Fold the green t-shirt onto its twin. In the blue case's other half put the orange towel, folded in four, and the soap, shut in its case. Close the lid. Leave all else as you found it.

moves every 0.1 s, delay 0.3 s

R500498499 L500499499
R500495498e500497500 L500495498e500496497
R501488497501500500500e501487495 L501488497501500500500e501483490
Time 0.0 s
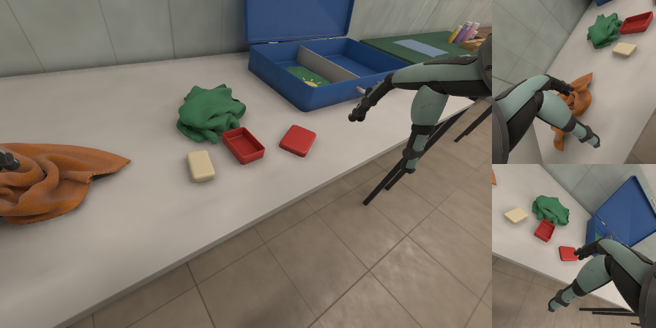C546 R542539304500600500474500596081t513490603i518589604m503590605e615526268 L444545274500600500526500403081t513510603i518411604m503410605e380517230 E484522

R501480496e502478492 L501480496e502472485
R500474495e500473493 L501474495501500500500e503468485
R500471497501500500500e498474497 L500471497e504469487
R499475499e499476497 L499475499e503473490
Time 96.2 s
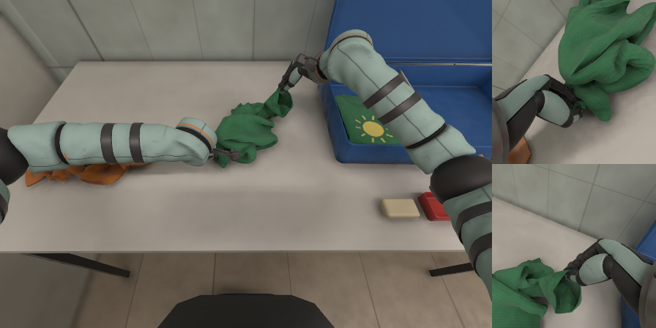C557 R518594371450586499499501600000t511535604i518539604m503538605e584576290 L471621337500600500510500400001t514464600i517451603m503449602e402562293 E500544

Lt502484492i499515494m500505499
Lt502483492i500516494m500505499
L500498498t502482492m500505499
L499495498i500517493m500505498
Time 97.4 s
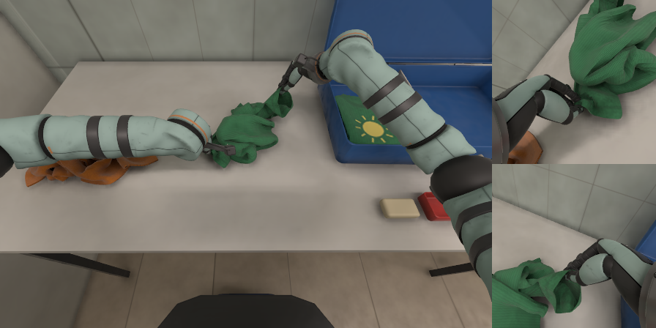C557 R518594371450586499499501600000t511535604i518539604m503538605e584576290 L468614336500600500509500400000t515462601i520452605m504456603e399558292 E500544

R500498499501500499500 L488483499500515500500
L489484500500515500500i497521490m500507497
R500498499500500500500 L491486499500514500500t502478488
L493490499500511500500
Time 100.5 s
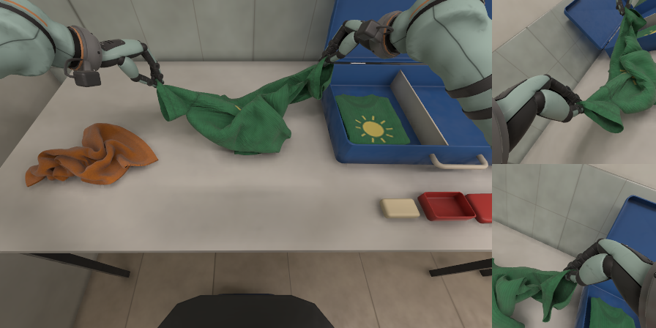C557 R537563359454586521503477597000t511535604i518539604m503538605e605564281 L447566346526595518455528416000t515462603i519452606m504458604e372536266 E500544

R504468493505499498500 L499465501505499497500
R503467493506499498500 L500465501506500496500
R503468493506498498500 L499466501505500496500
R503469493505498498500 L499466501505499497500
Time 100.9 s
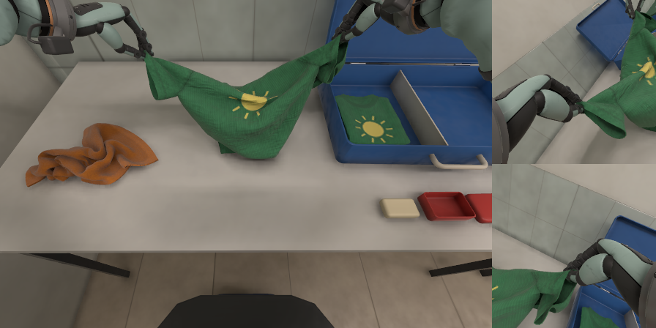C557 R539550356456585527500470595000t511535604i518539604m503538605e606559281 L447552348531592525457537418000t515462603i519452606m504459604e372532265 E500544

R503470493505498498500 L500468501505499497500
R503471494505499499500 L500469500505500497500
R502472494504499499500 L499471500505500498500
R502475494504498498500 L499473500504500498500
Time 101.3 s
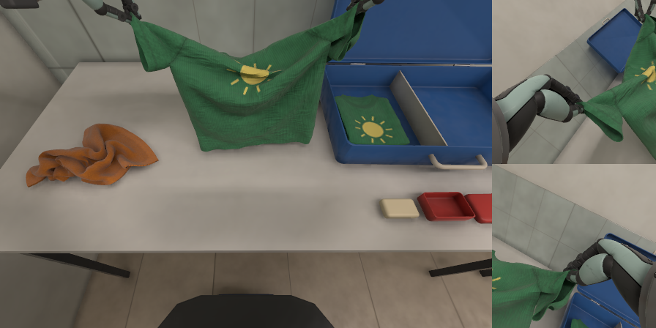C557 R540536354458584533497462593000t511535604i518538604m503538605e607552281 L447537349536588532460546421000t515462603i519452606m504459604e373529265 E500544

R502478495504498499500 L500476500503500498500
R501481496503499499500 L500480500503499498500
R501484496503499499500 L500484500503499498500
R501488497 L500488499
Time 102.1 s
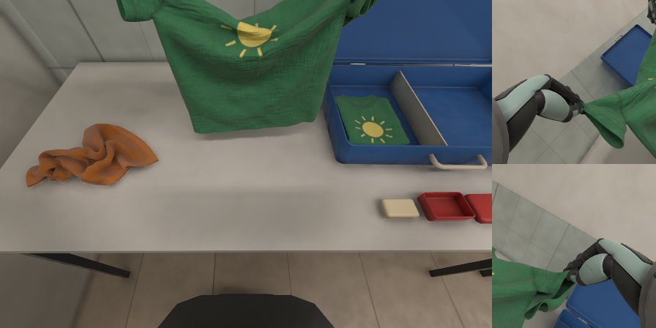C557 R542519351459582540492454588000t511535604i518538604m503538605e607544282 L446519350540582540463555425000t515462603i519452606m504459604e374526266 E500544

hold
hold
hold
hold
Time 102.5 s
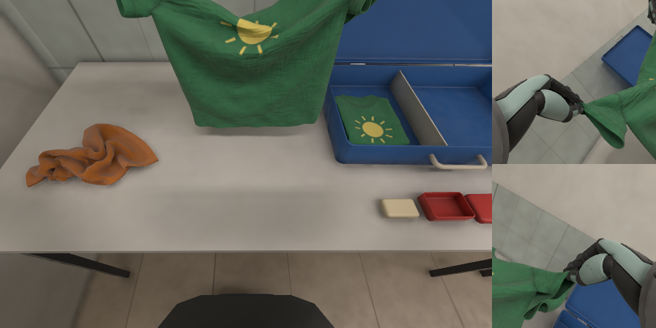C557 R542519351459582540492453588000t511535604i518538604m503538605e607544282 L446519350540582541463555425000t515462603i519452606m504459604e374526266 E500544

R501499499
hold
hold
hold
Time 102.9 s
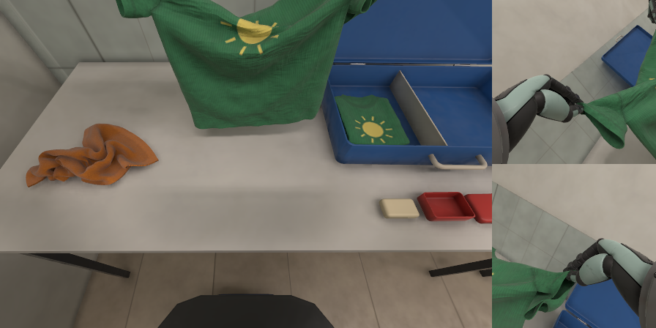C557 R542519351459582540492453588000t511535604i518538604m503538605e607544282 L446519350540582541463555425000t515462603i519452606m504459604e374526266 E500544

hold
hold
hold
hold
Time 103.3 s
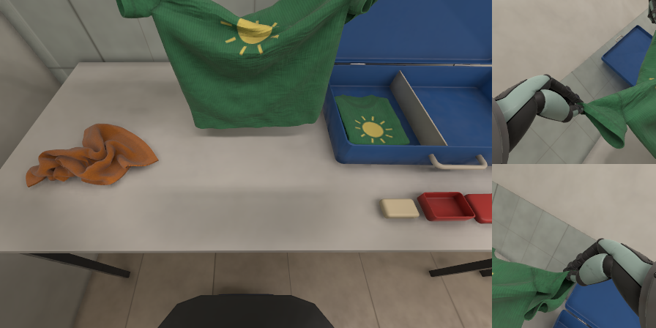C557 R542519351459582540492453588000t511535604i518538604m503538605e607544282 L446519350540582541463555425000t515462603i519452606m504459604e374526266 E500544

hold
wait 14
R501499504501500500500 L499499504
R502499510502501500500 L498499510501499499500
R503500516503501499500 L498500515502497499500
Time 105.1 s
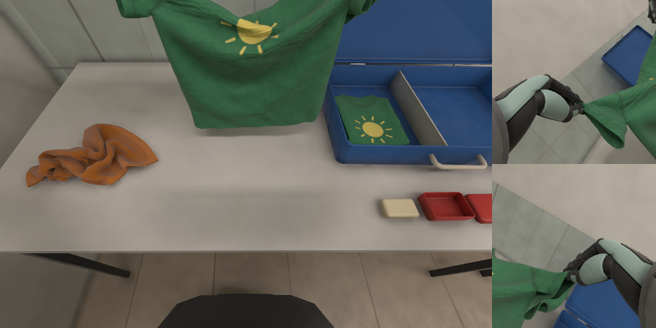C557 R542519351459582540492453588000t511536604i518538604m503538605e607544282 L446519350540582541463555425000t515462603i519452606m504459604e374526266 E500544

R503500519504501499500e490510510 L497500518503497499500
R504500522504501500500 L496500521504497499500e507503512
R504500524504501500500 L496500524504496499500
R504500525505501500500 L496500525503496499500
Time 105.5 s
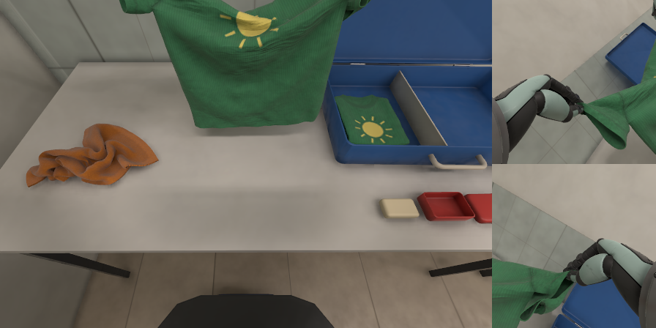C557 R543519358460581544493450586000t511536604i518538604m503538605e604546284 L445519357540580544466558426000t515462603i519452606m504459604e376528269 E500544

R505501526506501499500 L496501526503496499500
R505500527506502499500 L495500527504496499500
R504500527505502500500 L495500527505496499500
R504500526505501500500 L495501526504496499500
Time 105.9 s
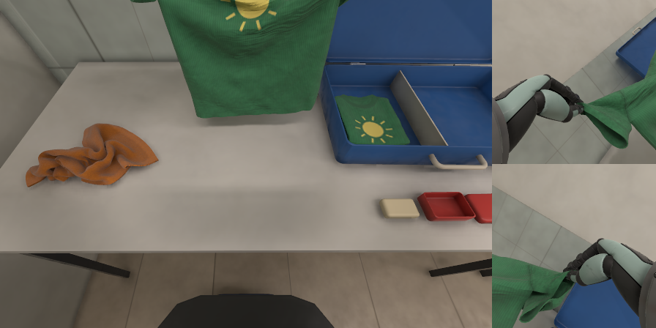C557 R545520371461578549493444583000t511536604i518538604m503539605e599549288 L443520369538578550471561427000t515462603i519452606m504459604e380529275 E500544

R505500524505501499500 L495500525504496499500
R504500522505502499500 L496500522504496499500
R504500520505502500500 L497500520503496499500
R504499517504501500500 L497499517503497499500
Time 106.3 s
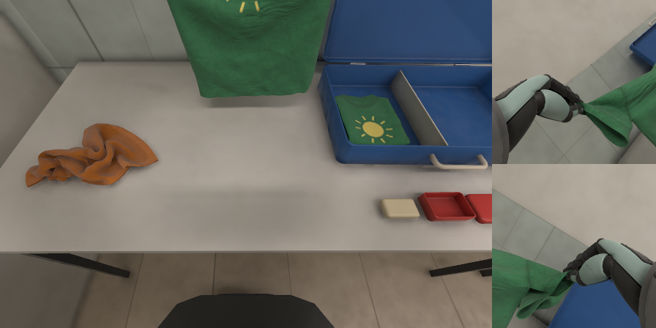C557 R547521383463575555494439579000t511536604i518538604m503539605e594550292 L441521382537574556476566429000t515462603i519452606m504459604e385532281 E500544

R502499513503501500500 L498499514502498499500
R501499509 L499499509502498499500
R501499505501500500500 L499498504
L499498501
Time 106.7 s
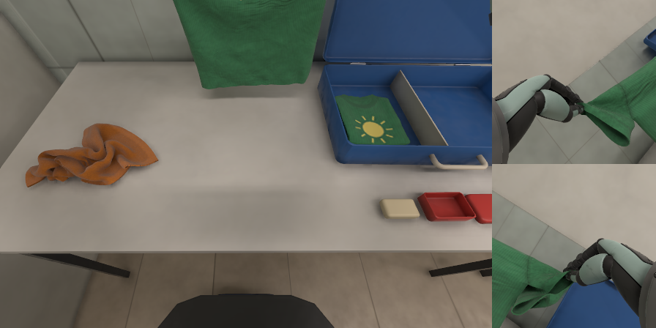C557 R548521392464571560496434575000t511536604i518538604m503539605e589550294 L439521391535571561480569430000t515462603i519452606m504459604e390534286 E500544

R501498498501500500500
hold
hold
R500498499
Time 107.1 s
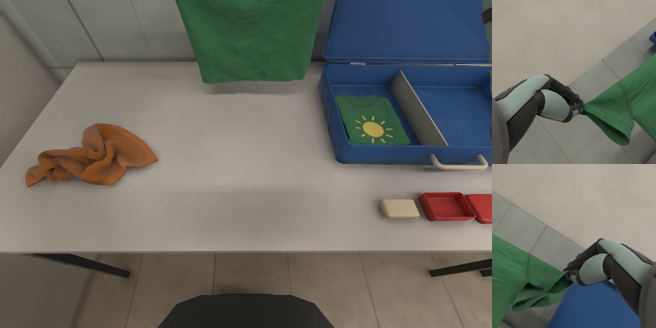C557 R549521393464571561496434575000t511536604i518538604m503539605e588550295 L439521392535571562481570431000t515462603i519452606m504459604e391534287 E500544

hold
L501499498
L501498497
L501498497
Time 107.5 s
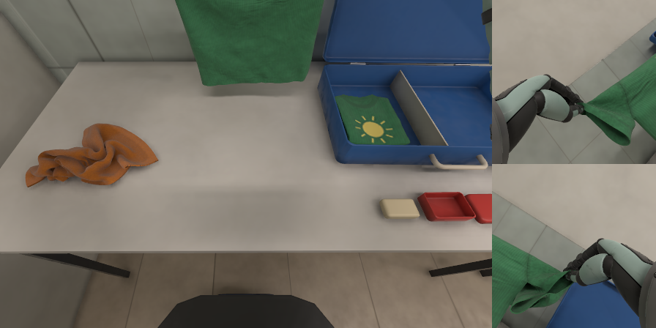C557 R549521394464571561496434575000t511536604i518538604m503539605e588550295 L439521392535571562481570431000t515462603i519452606m504459604e391534287 E500544

hold
hold
hold
hold
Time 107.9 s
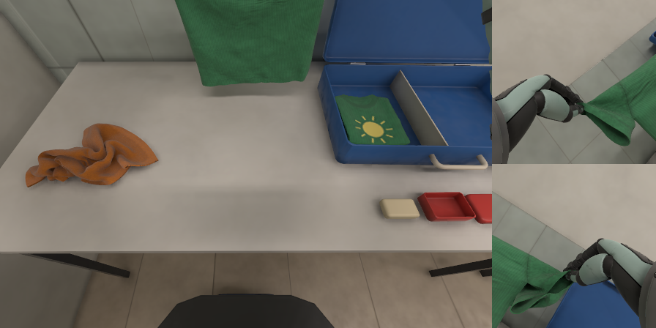C557 R549521394464571561496434575000t511536604i518538604m503539605e588550295 L439521392535571562481570431000t515462603i519452606m504459604e391534287 E500544

hold
hold
hold
hold
hold
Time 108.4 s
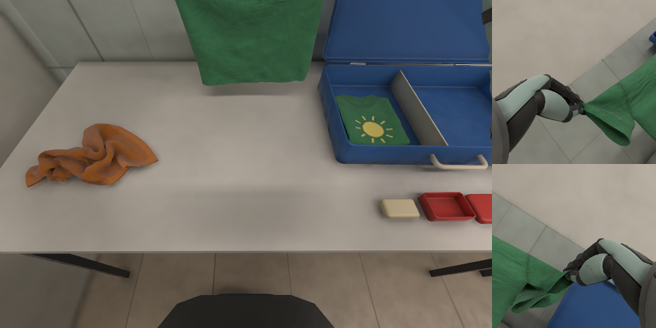C557 R549521394464571561496434575000t511536604i518538604m503539605e588550295 L439521392535571562481570431000t515462603i519452606m504459604e391534287 E500544

hold
R500504498500500499500 L500503498500500501500
R501509497499500499500 L500509498499500501500
R501513497498500499500 L500514497498500501500
R501515497498500499500 L500516496498500501500
R501517496498500499500 L499516496498500501500e498504500
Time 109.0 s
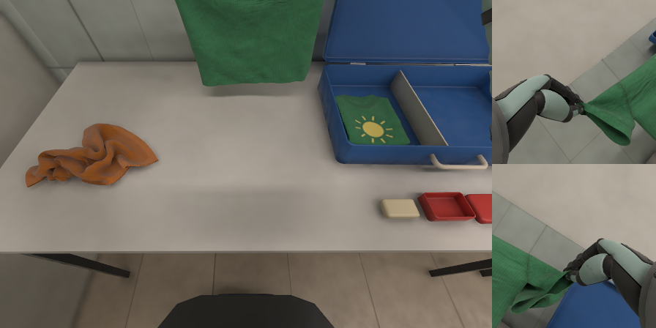C557 R549523393465571560495434575000t511536604i518538604m503539605e589551295 L439523392534571561481569431000t515462603i519452606m504459604e390535287 E500544

R501518495498500499500 L499517496498500501500e498503500
R500517494497500499500 L500517494497500501500
R500516493497499500500 L500516492497501500500
R501516490497499500500 L499516489497501500500
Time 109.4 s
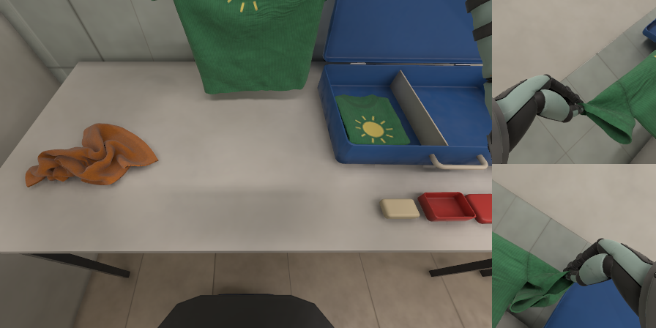C557 R549531392466574558494437577000t511536604i518538604m503539605e591555293 L439530391533574559480567428000t515462603i519452606m504459604e388537285 E500544

R501516487497500500500 L500517487497500500500
R501517484497500500500 L500517484497501500500
R501518483496499500500 L500518482496501500500
R501518481496499500500 L500518480496501500500
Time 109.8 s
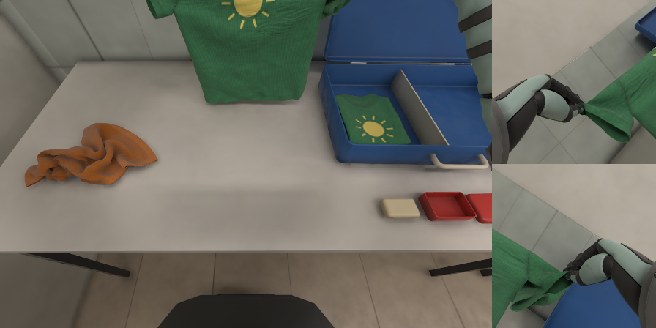C557 R549539389466577555493440580000t511536604i518538604m503539606e594560290 L438539387533576555479563426000t515462603i519452606m504459604e385539282 E500544

R501518479496499500500 L500518479496501500500
R501519477496499500500 L500518477496501500500
R501518476495499500500 L500519475496502500500
R501518475495499500500 L500519474495502500500
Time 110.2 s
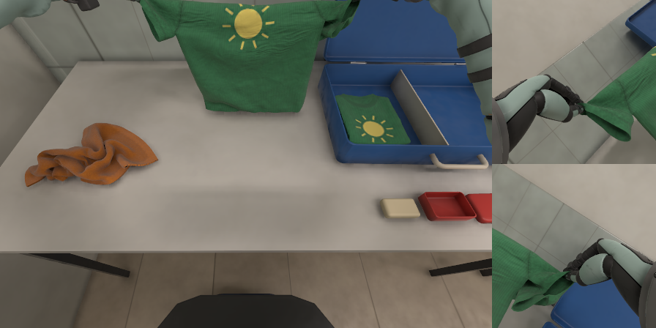C557 R550548381466579550493444583000t511536604i518538604m503539606e600565285 L438547380534579551478559423000t515462603i519452606m504459604e379541277 E500544

R501519474495498500500 L500519474495501500500
R501519473495498500500 L500519474495501500500
R501519473495499500500 L500519473495501500500
R500519474495499500500 L500518473495501500500
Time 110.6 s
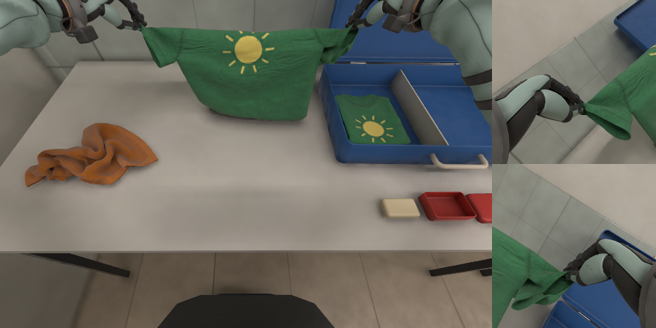C557 R550557371465582544492450586000t511536604i518539604m503539606e606569278 L438557369535582545477554419000t515462603i519452606m504459604e374542270 E500544

R501519474495499500500 L500518473495501500500
R501518474495499500500 L500519474495501501500
R501518474495499500500 L500519474495501500500
R501519476495499500500e507508484 L500519475495501500500
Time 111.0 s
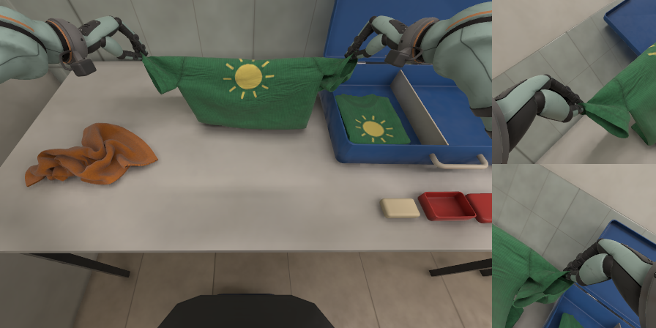C557 R550566359464585538490456589000t511536604i518539604m503539606e612572269 L438566358536585539476548416000t515462603i519452606m504459604e369542263 E500544

R501519477495499500500e506508484 L499519476495501500500
R501519477495499499500e506505484 L499518477495500500500
R501518477495499499500 L500518477495500501500
R501518477495499499500 L500519477494500501500
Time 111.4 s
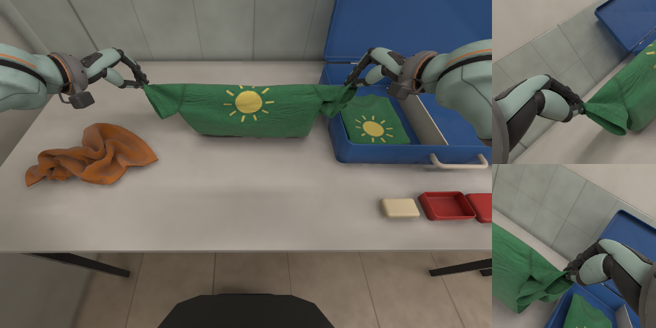C557 R551577347464588531489463592000t511536604i518539604m503539606e616575261 L438576345536588531474541413000t515462603i519452606m504459604e366542256 E500544

R502519477495499499500 L499520477494499500500
R502519476494499499500 L499520476494499500500
R501519475494499499500 L499519475494499501500
R501519476495499499500 L499518475494499501500t502476486
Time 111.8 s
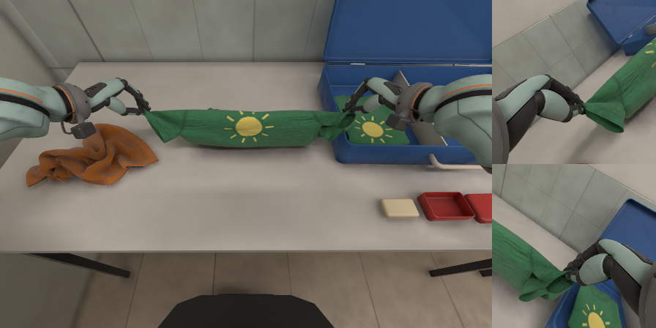C557 R551585338465590525488469594000t511536604i518539604m503539606e619577254 L438585337535590525475535410000t515462603i519452606m504459604e364542252 E500544

R501519476495499499500 L499518475494499501500
R501518476494499498500 L500519476494499502500
R502518477494499498500 L500519477494499502500
R502518478495499498500 L499518478494499501500
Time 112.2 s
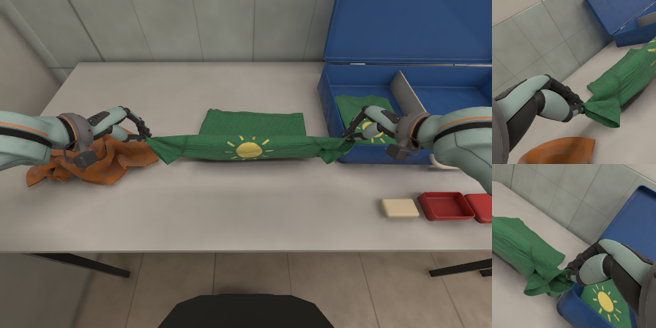C557 R552594328466592517486477596000t511536604i518539604m503539606e622578246 L437594326534592517476526406000t515462603i519452606m504459604e363542247 E500544

R501517479496499498500e501505487 L499517479495500501500
R501516480496499499500 L499516480496500501500
R501516482496499499500 L499516481496500502500
R501517482496499498500 L499517482496500502500
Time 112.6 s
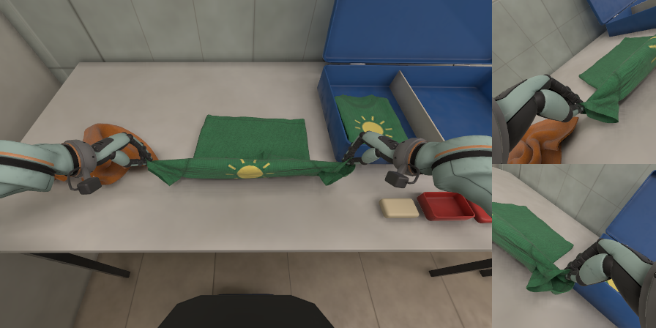C557 R553603318468594509484485598000t511536604i518539604m503539606e623578239 L437603316532594510477518404000t515461602i519452606m504459604e362543245 E500544

R501518482496500497500 L499517483497500502500
R501517483497500497500 L499517483497500502500
R502515485497499498500 L499516484497501503500i497524488
R502512488498499498500 L499512488
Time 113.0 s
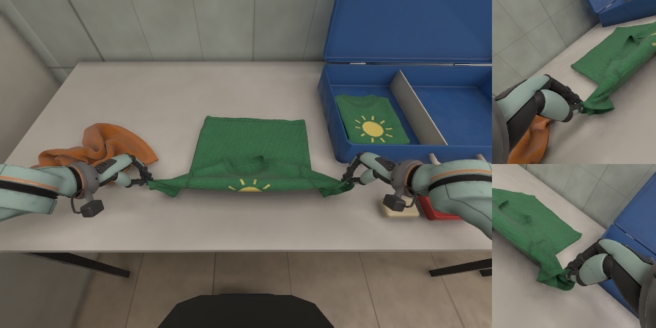C557 R553611309471596504483491598000t511536604i518539604m503539606e624580233 L436611308530595504477512403000t515461602i519452607m504459604e362545243 E500544

R501508492499500498500 L499507492498500502500
R500503496499500499500 L500503495
L500500498t503478488
hold
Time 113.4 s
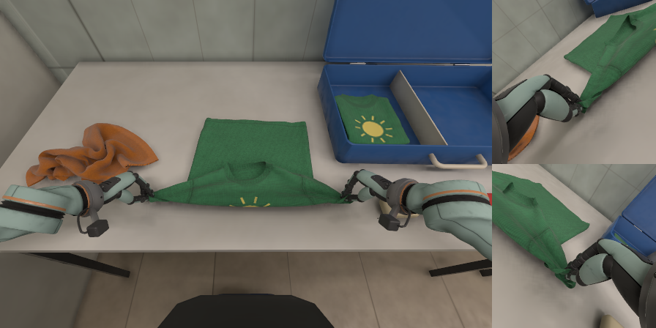C557 R554618304474597500482495598000t511536604i518539604m503539606e623581229 L436618302527596501476507403000t514460602i518451607m504464601e361548242 E500544

Lm500501500
hold
hold
hold
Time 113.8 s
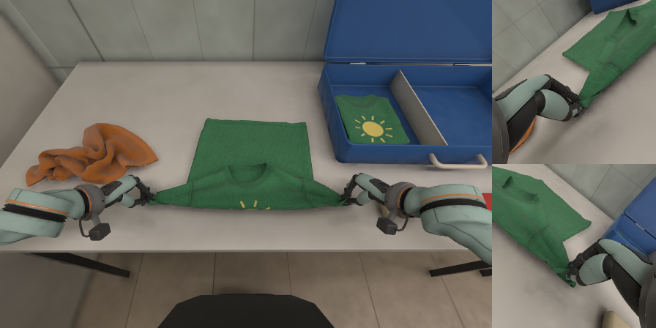C557 R554619303474597499482496598000t511536604i518539604m503539606e623581229 L436618302526597500476506403000t514458602i519451607m504465600e361548242 E500544

L499499500t503479487e500497502
hold
hold
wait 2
Li497526488
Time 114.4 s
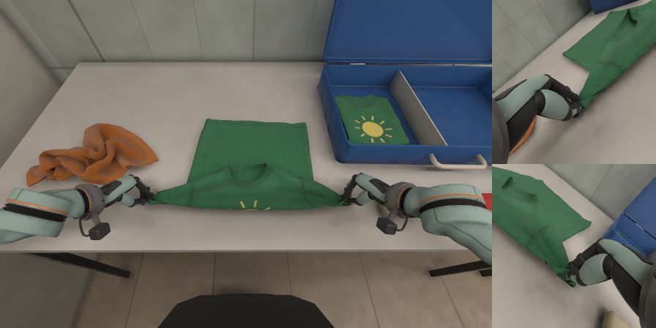C557 R554619303474597499482496598000t511536604i518539605m503539606e623581229 L436619302526597500476506403000t513458602i519450607m504466600e362547243 E500544

R500498499 L500498500
R500493504502500501500 L501492504502500499500
R500486510503501501500 L501485508504501499500
R499481514504501502500 L501480512505501499500
R499478516505501502500 L501476515505501498500
R499475519506501502500 L501473517506501497500
R498472521506500503500 L502471519507501497500
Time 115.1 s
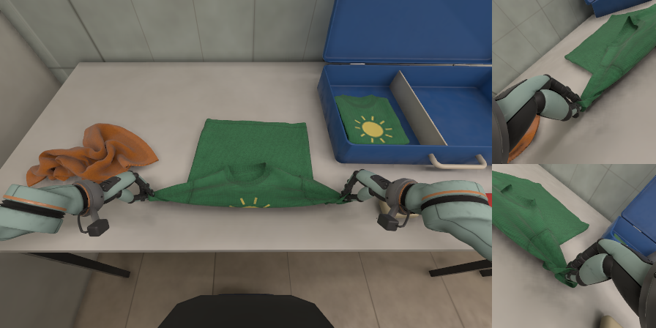C556 R553615307473596502483493598000t511536604i518539605m503539606e623580232 L436615305527596503475510404000t513458601i519451607m504466600e362545243 E500544

R498471522506500503500e497500518 L502469521507501498500
R498470524507501503500e496501519 L501468522507501498500
R498469525508501503500 L501467523508501497500
R499468526507501502500 L501467524508500497500
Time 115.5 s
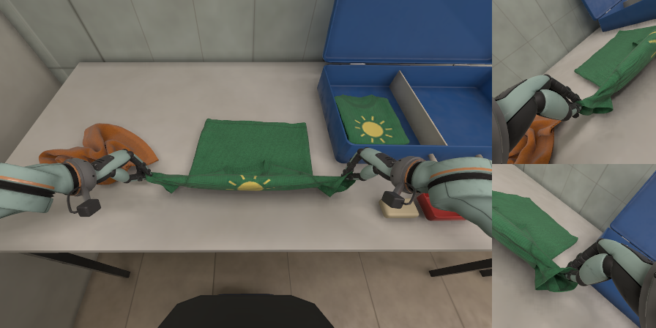C557 R552604316469595511484484597000t511536604i518539604m503539606e623579239 L437603314530595512474520405000t513458601i519451607m504466600e362541244 E500544

R499469525507501502500 L501468523507500498500
R499470525507501502500 L501468524507501498500
R499471524507501502500 L501470523507501498500m500500501
R499473523506501502500 L501472522507500499500
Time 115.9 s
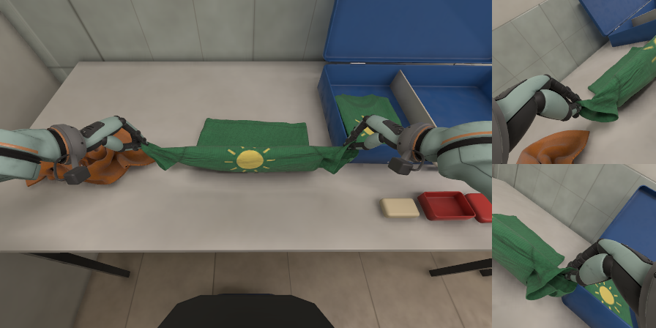C557 R552590328466592520486474595000t511536604i518539604m503539606e621576248 L437588325533592522474531408000t513458601i519452607m504466600e363538246 E500544

R499475522506501501500 L501473522507500499500t504480488
R499475523506501501500 L500473523506500499500
R499474524506501501500 L500473524506499499500
R499473525506501501500 L501472525506499499500
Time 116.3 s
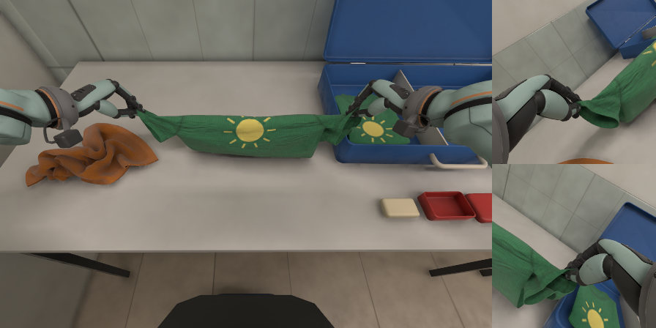C557 R551577341464588530488464592000t511536604i518539604m503539606e619574257 L438574337536588531474542413000t512457601i519452607m504467599e364538250 E500544

R499473525506501501500 L500472526506499500500
R500473526506501501500e486498522 L500471527506499500500
R500472527506501500500 L500471528506499499500
R500472527506501500500 L500471528506499499500e511500521
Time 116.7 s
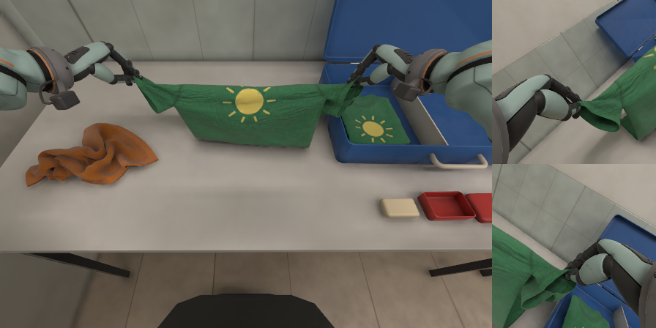C557 R550567351463585537490457590000t511536604i518539604m503539606e615571266 L438564347536585538475548416000t512457601i519452607m504467600e367539257 E500544

R499472527507502501500 L500471528506499500500e512498521
R500473526507502501500 L500472528507498500500
R500474526506501501500 L500473528506498499500
R499474525506501500500 L500474528506499499500
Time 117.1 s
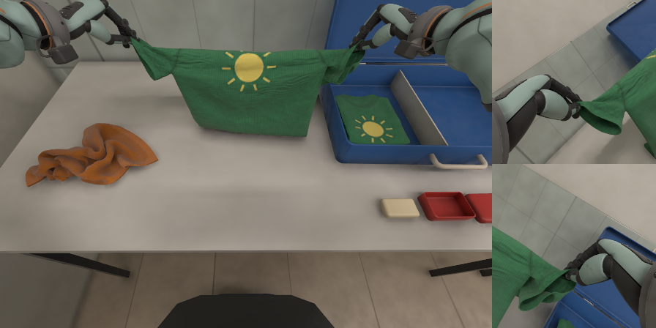C557 R550555364463582544491450586000t511536604i518539604m503539606e608569276 L438552361536582545477555420000t512456601i519452607m504467599e371538266 E500544

R500475524506501500500 L500475526506499500500
R500477523505501501500 L500476525505498500500
R500478522505501501500 L501477523505498500500
R500480520505501500500 L501479521504499499500
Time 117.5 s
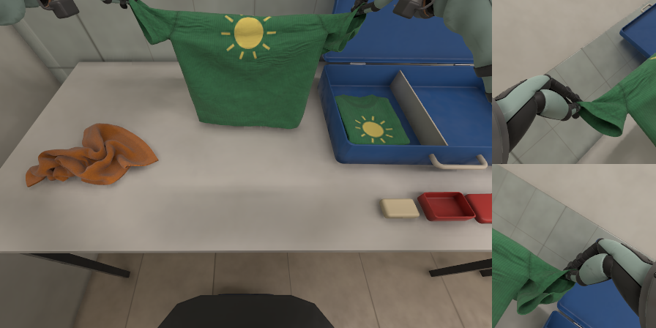C557 R550544376464577552493442581000t511536604i518539604m503539606e601564284 L438540374536577552478562424000t512456601i519452607m504467599e378538274 E500544

R500481518504501500500 L500481520504499499500
R500483516504501500500 L500483518504499500500
R500486513503501500500 L500486514503499500500
R499488511502501500500 L500488512503499500500
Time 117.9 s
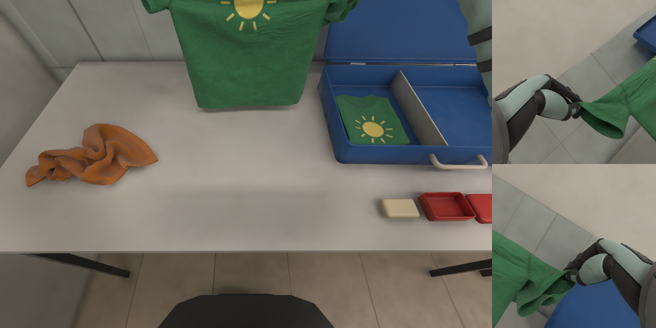C557 R550536387464574557494437578000t511536604i518539604m503539606e595559290 L438531385536574557480566428000t512456601i519452607m504467599e385537282 E500544

R500491508502501500500 L500491509
R500495505 L500494505501499500500
R500497503 L501497503
R500499502 L500498502
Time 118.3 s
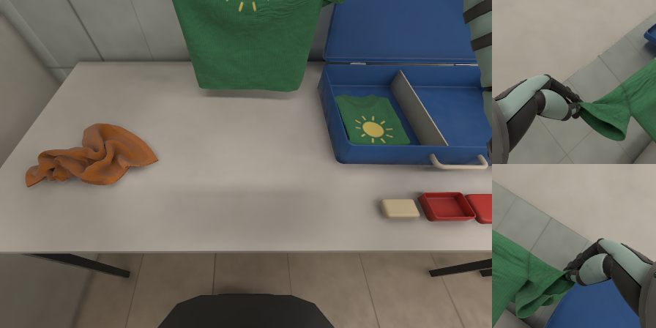C557 R550530394464572560495434575000t511536604i518539604m503539606e590555293 L438526393535571561480569430000t512456601i519452607m504467599e390536286 E500544

R500501501501500500500 L500499500
R501502500 L501501500501500500500
R501501499
R500500499 L500500499
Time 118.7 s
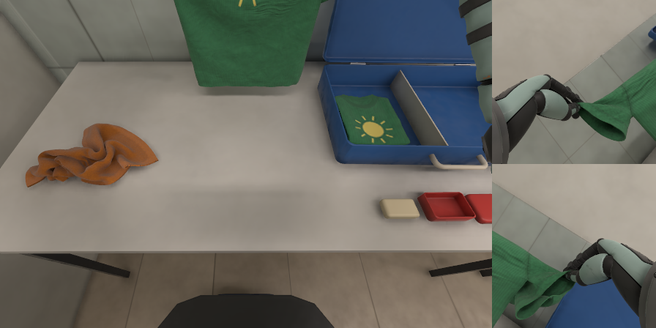C557 R549530396464571561495434575000t511536604i518539604m503539606e589555294 L438525394535571561481569430000t512456601i519452607m504467599e391536287 E500544

R500500499
hold
hold
hold
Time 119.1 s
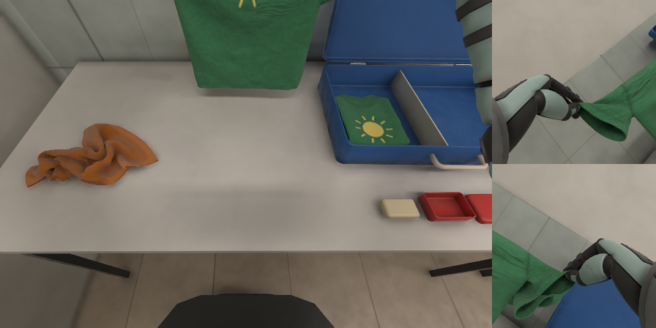C557 R550531396464571561495434575000t511536604i518539604m503539606e589555294 L438526395535571562481570431000t512456601i519452607m504467599e392537288 E500544

hold
hold
L501498497
hold
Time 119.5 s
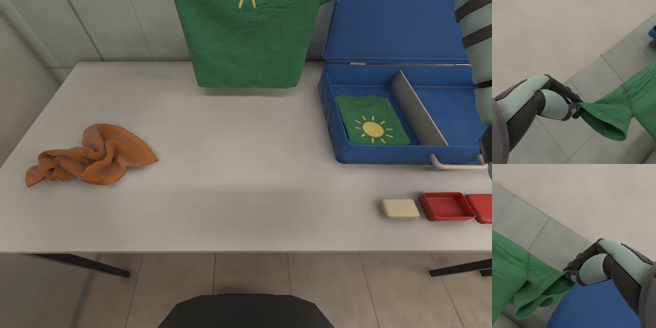C557 R550531396464571561495434575000t511536604i518539604m503539606e589556294 L438526395535571562481570431000t512456601i519452607m504467599e392537288 E500544

hold
hold
hold
hold
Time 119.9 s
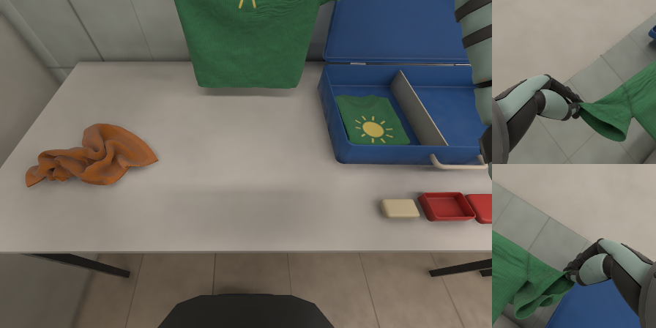C557 R550531396464571561495434575000t511536604i518539604m503539606e589556294 L438526395535571562481570431000t512456601i519452607m504467599e391537287 E500544

hold
hold
hold
R500498498
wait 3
